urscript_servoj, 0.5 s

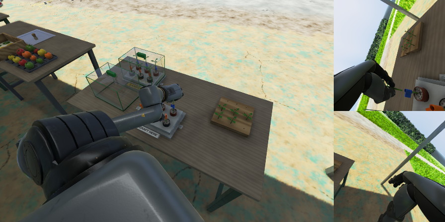R joints 60 93 -18 118 92 -93 44, 513 -303 1390, 0 0 -100, 100 0 0, 96, tips 17 -13 122, 29 106 123, 6 107 125, -18 107 121. L joints -32 45 3 125 4 -38 11, 455 456 979, 33 43 -84, -94 25 -24, 0, tips 17 -36 123, 24 -52 125, 6 -44 72, -13 -40 64. Torso joints 767. Base. Head 52 50. Camera 97 61 1517, 40 50 -77, 78 -62 0
servoj([1.0405, 1.6185, -0.3096, 2.0596, 1.5977, -1.6156, 0.7650]) # right
rq_move(0) # right
set_thumb([0.017, -0.013, 0.122]) # right
set_index([0.029, 0.106, 0.123]) # right
set_middle([0.006, 0.107, 0.125]) # right
set_ring([-0.018, 0.107, 0.121]) # right
servoj([-0.5601, 0.7842, 0.0525, 2.1757, 0.0763, -0.6545, 0.1856]) # left
rq_move(255) # left
set_thumb([0.017, -0.036, 0.123]) # left
set_index([0.024, -0.052, 0.125]) # left
set_middle([0.006, -0.044, 0.072]) # left
set_ring([-0.013, -0.040, 0.064]) # left
set_torso([0.767])
set_base([0.000, 0.000, 0.0000])
set_head([0.8994, 0.8730])

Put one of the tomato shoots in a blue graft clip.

servoj([-0.5159, 0.7715, 0.0102, 2.1286, 0.0366, -0.6683, 0.1769]) # left
rq_move(254) # left
set_thumb([0.018, -0.037, 0.123]) # left
set_index([0.024, -0.050, 0.124]) # left
set_base([0.000, 0.000, -0.0002])
